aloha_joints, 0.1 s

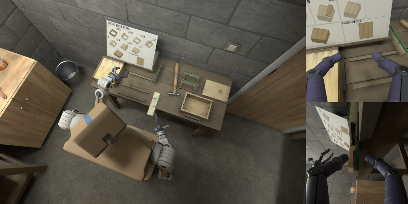R joints -20 9 -13 78 -25 33 169, 324 -107 4, 81 59 0, 0 0 -100, 32, tips 0 -25 146, 0 24 147. L joints 12 -7 1 120 -10 -77 89, 519 225 202, 81 -11 -57, -14 -99 0, 59, tips 0 38 146, 0 -38 146. Torso joints 563. Base. Camera -4 -227 1385, 29 12 -95, 35 -94 -1
[0.210, -0.129, 0.024, 2.101, -0.167, -1.345, 1.549, 0.47, 0.000, 0.038, 0.146, 0.000, -0.038, 0.146, -0.353, 0.154, -0.230, 1.361, -0.439, 0.577, 2.956, 0.26, 0.000, -0.025, 0.146, 0.000, 0.024, 0.147, 0.563, 0.000, 0.000, 0.000]

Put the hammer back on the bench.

[0.211, -0.129, 0.024, 2.100, -0.167, -1.345, 1.549, 0.47, 0.000, 0.038, 0.146, 0.000, -0.038, 0.146, -0.326, 0.137, -0.238, 1.343, -0.434, 0.560, 2.951, 0.25, 0.000, -0.025, 0.146, 0.000, 0.024, 0.147, 0.563, 0.000, 0.000, 0.000]
